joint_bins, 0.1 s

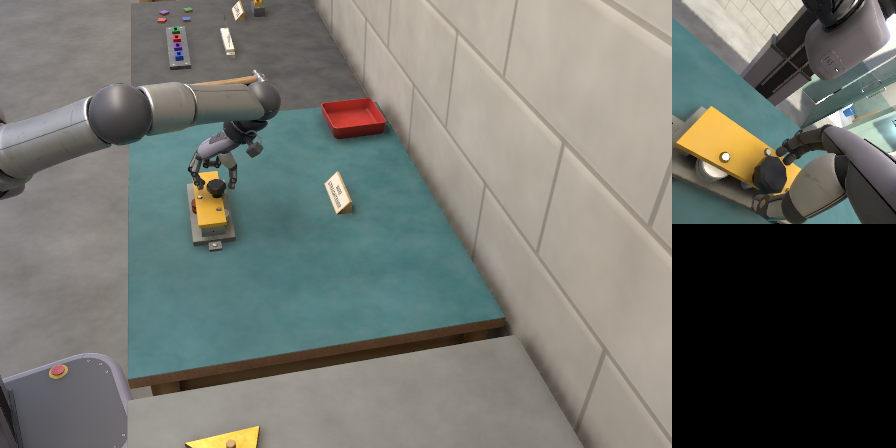R joints 123 35 41 78 154 93 52, 458 -167 69, 0 0 -100, -86 52 0, 46, tips 13 10 104, 20 69 105, 5 69 105, -8 34 56. Torso joints 692. Base. Camera 137 -1276 830, 37 70 -60, 89 -46 1

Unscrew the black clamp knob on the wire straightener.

127 129 130 127 127 129 130 148 128 128 128 128 128 128 128 128 128 128 128 128 128 128 128 128
